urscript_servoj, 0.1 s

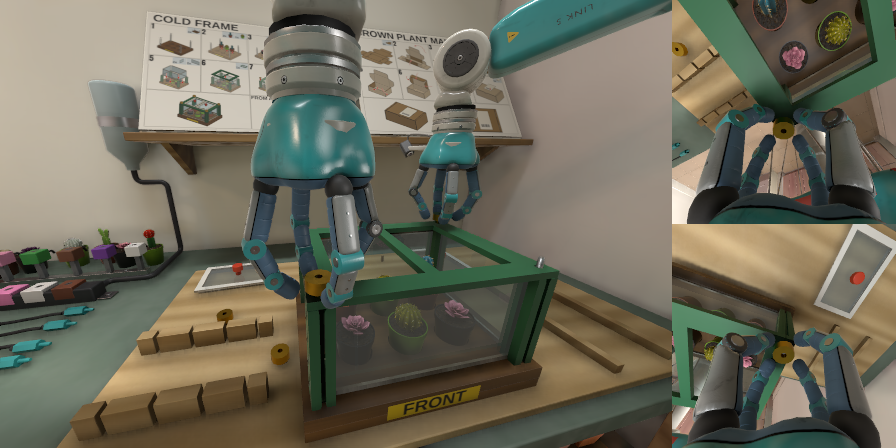R joints 101 64 -100 97 -72 73 -17, 487 -279 1016, 0 0 -100, -44 -90 0, 33, tips 0 -23 123, 24 0 123, 0 23 123, -23 0 123. L joints 113 21 -91 100 -70 70 19, 329 -45 1016, -1 0 -100, 22 -98 0, 33, tips 0 23 123, 23 0 123, 0 -23 123, -23 0 123. Torso joints 470. Base. Camera 168 -21 1109, 93 -22 -29, -23 -97 0
servoj([1.7573, 1.1205, -1.7516, 1.6878, -1.2619, 1.2792, -0.2894]) # right
rq_move(189) # right
set_thumb([0.000, -0.023, 0.123]) # right
set_index([0.024, 0.000, 0.123]) # right
set_middle([0.000, 0.023, 0.123]) # right
set_ring([-0.023, 0.000, 0.123]) # right
servoj([1.9656, 0.3628, -1.5868, 1.7528, -1.2254, 1.2131, 0.3386]) # left
rq_move(188) # left
set_thumb([0.000, 0.023, 0.123]) # left
set_index([0.023, 0.000, 0.123]) # left
set_middle([0.000, -0.023, 0.123]) # left
set_ring([-0.023, 0.000, 0.123]) # left
set_torso([0.470])
set_base([0.000, 0.000, 0.0000])

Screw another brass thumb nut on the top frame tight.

servoj([1.7347, 1.1248, -1.7184, 1.6874, -1.2766, 1.2971, -0.7918]) # right
servoj([2.0355, 0.3571, -1.6530, 1.7524, -1.1657, 1.1510, 0.8208]) # left
set_thumb([0.000, 0.024, 0.123]) # left
set_base([0.000, 0.000, 0.0002])
